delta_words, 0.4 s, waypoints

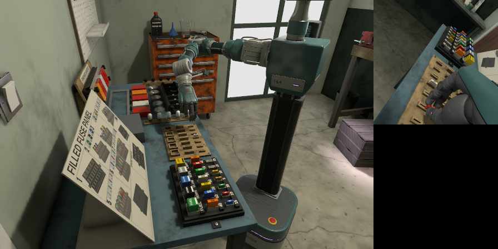R 21 489 897, 1 100 -8, 23 -8 -97, 1, tips 15 38 124, 24 53 126, 7 55 125, -10 40 64, -21 39 58. Camera 556, 0 51 86, 100 0 0

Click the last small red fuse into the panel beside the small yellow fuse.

R right 20 up 7 near 93 tipaway 0 close 1t502516495i498492497m499493497r500500496l501501496
